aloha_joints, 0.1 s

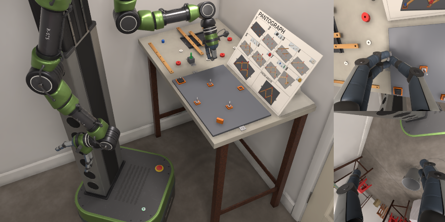R joints -14 -29 63 11 -105 14, -82 -238 718, -52 -11 -85, 85 -6 -52, 126, tips 0 -75 146, 12 74 147, -12 74 147. L joints 32 -13 105 28 -85 87, 371 373 892, 1 25 -97, 52 -83 -21, 0, tips 0 7 146, 12 -8 147, -12 -3 146. Torso joints 779. Base. Camera 608 -1019 1869, -23 69 -69, 96 29 -4
[0.552, -0.227, 1.837, 0.492, -1.490, 1.510, 0.00, 0.000, 0.007, 0.146, 0.012, -0.008, 0.147, -0.012, -0.003, 0.146, -0.245, -0.498, 1.098, 0.192, -1.840, 0.246, 1.00, 0.000, -0.075, 0.146, 0.012, 0.074, 0.147, -0.012, 0.074, 0.147, 0.779, 0.000, 0.000, 0.000]

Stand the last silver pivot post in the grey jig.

[0.321, -0.149, 1.765, 0.445, -1.412, 1.651, 0.00, 0.000, 0.003, 0.143, 0.012, -0.003, 0.145, -0.012, -0.001, 0.146, -0.243, -0.498, 1.098, 0.190, -1.840, 0.246, 1.00, 0.000, -0.075, 0.146, 0.012, 0.074, 0.147, -0.012, 0.074, 0.147, 0.779, 0.000, 0.000, 0.000]
